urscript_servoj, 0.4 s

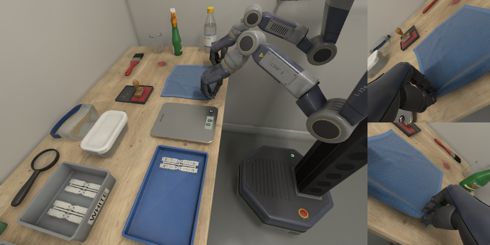R joints 23 0 -21 111 1 -72 -2, 454 -205 887, 3 0 -100, 100 0 3, 0, tips 16 41 126, 22 57 127, 3 54 126, -13 47 122, -28 49 109. L joints -35 13 -1 98 -21 -80 34, 455 7 887, 0 0 -100, -100 0 0, 0, tips 15 -37 125, 21 -53 126, 4 -52 126, -13 -47 122, -28 -48 109. Torso joints 645. Camera 388 559 1332, 23 -63 -74, -97 -24 -10
servoj([0.3995, -0.0050, -0.3603, 1.9394, 0.0235, -1.2553, -0.0357]) # right
rq_move(255) # right
set_thumb([0.016, 0.041, 0.126]) # right
set_index([0.022, 0.057, 0.127]) # right
set_middle([0.003, 0.054, 0.126]) # right
set_ring([-0.013, 0.047, 0.122]) # right
set_little([-0.028, 0.049, 0.109]) # right
servoj([-0.6110, 0.2239, -0.0165, 1.7137, -0.3627, -1.3986, 0.5858]) # left
rq_move(254) # left
set_thumb([0.015, -0.037, 0.125]) # left
set_index([0.021, -0.053, 0.126]) # left
set_middle([0.004, -0.052, 0.126]) # left
set_ring([-0.013, -0.047, 0.122]) # left
set_little([-0.028, -0.048, 0.109]) # left
set_torso([0.645])

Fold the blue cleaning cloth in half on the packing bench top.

servoj([0.3888, 0.0010, -0.3545, 2.1999, 0.0219, -1.4551, -0.0238]) # right
set_thumb([0.017, 0.063, 0.118]) # right
set_index([0.020, 0.043, 0.122]) # right
set_middle([0.004, 0.048, 0.123]) # right
set_ring([-0.012, 0.048, 0.122]) # right
set_little([-0.028, 0.050, 0.109]) # right
servoj([-0.6551, 0.2422, -0.0621, 1.9545, -0.4356, -1.6015, 0.5676]) # left
rq_move(255) # left
set_thumb([0.016, -0.054, 0.119]) # left
set_index([0.021, -0.043, 0.122]) # left
set_middle([0.004, -0.048, 0.124]) # left
